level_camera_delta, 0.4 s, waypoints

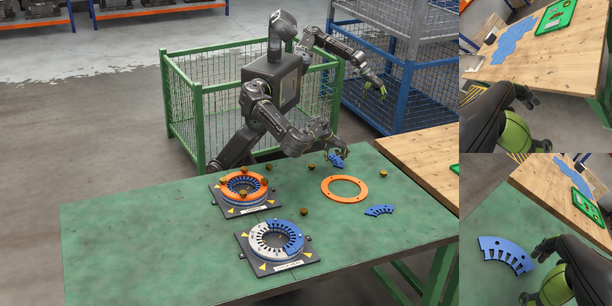R 468 1160 1808, 0 100 1, 98 0 20, 58, tips 15 10 124, 24 84 126, 6 84 126, -10 41 66, -22 39 60. L 728 1049 2198, 1 100 1, -91 1 42, 58, tips 15 -10 124, 24 -84 126, 7 -83 125, -10 -40 66, -21 -40 59. Base. Camera 1217, -1 53 85, 100 1 0

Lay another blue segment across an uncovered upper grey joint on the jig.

R526510558501493499501t500500500i500501500m500501500r500500500l500500500 L500500500500500500499t500501500i500499500m500499500r500500500l500500500 B500500500
